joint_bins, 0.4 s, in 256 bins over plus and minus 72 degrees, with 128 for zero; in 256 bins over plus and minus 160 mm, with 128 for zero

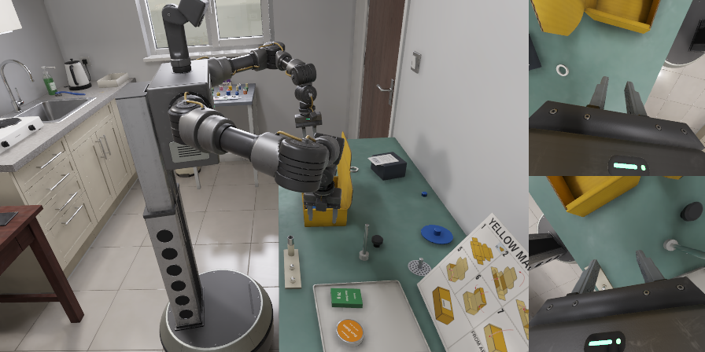R joints 89 54 -107 119 -63 -8 85, 443 -302 134, 7 18 -98, 92 -40 -1, 66. L joints 96 26 -103 104 -72 0 67, 523 155 199, 7 -10 -99, -98 18 -9, 30. Torso joints 809. Base. Camera 169 -1180 829, 9 86 -50, 99 -14 -7

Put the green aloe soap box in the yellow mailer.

128 150 123 110 133 141 75 152 128 128 128 128 128 128 128 69 128 128 128 128
